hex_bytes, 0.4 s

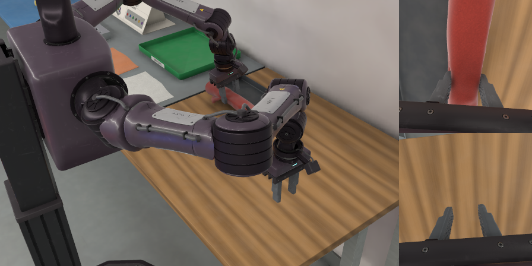R 170 806 840, 0 100 0, -83 0 -55, 40. L 62 834 1350, 12 99 8, -83 14 -54, 41. Base. Camera 909, -3 59 81, 100 5 0

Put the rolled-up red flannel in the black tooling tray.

8057F3808800800800A307FE4A59957FC7FC7F2B59800800800
